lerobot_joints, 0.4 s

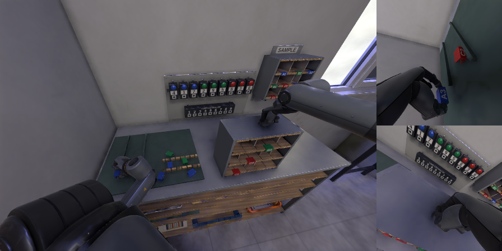R joints 100 32 -89 66 104 -57 15, 687 35 280, -14 -8 -99, 76 63 -16, 0, tips 37 65 99, 25 44 64, 6 40 65, -13 37 59. L joints -36 10 11 123 -42 -88 43, 189 551 61, -51 39 -77, -41 -90 -18, 16, tips 16 -24 123, 25 -68 124, 6 -45 64, -14 -43 56. Torso joints 726. Base. Head 37 38. Camera 112 51 644, 64 47 -61, 60 -80 0
{"right_j1.pos": 100.5, "right_j2.pos": 31.9, "right_j3.pos": -88.9, "right_j4.pos": 66.0, "right_j5.pos": 103.6, "right_j6.pos": -56.5, "right_j7.pos": 14.6, "right_grip.pos": 0, "right_thumb_x.pos": 36.7, "right_thumb_y.pos": 64.8, "right_thumb_z.pos": 99.1, "right_index_x.pos": 25.0, "right_index_y.pos": 44.3, "right_index_z.pos": 63.8, "right_middle_x.pos": 5.6, "right_middle_y.pos": 40.2, "right_middle_z.pos": 64.8, "right_ring_x.pos": -13.0, "right_ring_y.pos": 37.5, "right_ring_z.pos": 59.3, "left_j1.pos": -35.6, "left_j2.pos": 10.5, "left_j3.pos": 10.9, "left_j4.pos": 122.5, "left_j5.pos": -41.9, "left_j6.pos": -88.0, "left_j7.pos": 43.2, "left_grip.pos": 17, "left_thumb_x.pos": 15.6, "left_thumb_y.pos": -23.6, "left_thumb_z.pos": 123.2, "left_index_x.pos": 25.4, "left_index_y.pos": -68.1, "left_index_z.pos": 124.4, "left_middle_x.pos": 5.6, "left_middle_y.pos": -45.0, "left_middle_z.pos": 63.5, "left_ring_x.pos": -13.6, "left_ring_y.pos": -43.2, "left_ring_z.pos": 56.2, "t1.pos": 725.9, "forward.pos": 0.0, "left.pos": 0.0, "turn_left.pos": 0.0, "pan.pos": 36.7, "tilt.pos": 38.0}

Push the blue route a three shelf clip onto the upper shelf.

{"right_j1.pos": 99.6, "right_j2.pos": 28.8, "right_j3.pos": -90.2, "right_j4.pos": 63.0, "right_j5.pos": 103.4, "right_j6.pos": -57.9, "right_j7.pos": 13.8, "right_grip.pos": 0, "right_thumb_x.pos": 36.7, "right_thumb_y.pos": 49.3, "right_thumb_z.pos": 114.1, "right_index_x.pos": 25.0, "right_index_y.pos": 44.0, "right_index_z.pos": 63.8, "right_middle_x.pos": 5.6, "right_middle_y.pos": 39.9, "right_middle_z.pos": 64.9, "right_ring_x.pos": -13.4, "right_ring_y.pos": 37.5, "right_ring_z.pos": 59.8, "left_j1.pos": -40.1, "left_j2.pos": 16.1, "left_j3.pos": -6.2, "left_j4.pos": 132.4, "left_j5.pos": -41.9, "left_j6.pos": -82.6, "left_j7.pos": 34.1, "left_grip.pos": 2, "left_thumb_x.pos": 18.1, "left_thumb_y.pos": -37.3, "left_thumb_z.pos": 120.4, "left_index_x.pos": 24.5, "left_index_y.pos": -55.4, "left_index_z.pos": 121.2, "left_middle_x.pos": 5.6, "left_middle_y.pos": -45.1, "left_middle_z.pos": 63.6, "left_ring_x.pos": -13.4, "left_ring_y.pos": -42.6, "left_ring_z.pos": 56.4, "t1.pos": 724.4, "forward.pos": 0.2, "left.pos": 0.0, "turn_left.pos": 0.1, "pan.pos": 36.7, "tilt.pos": 38.0}
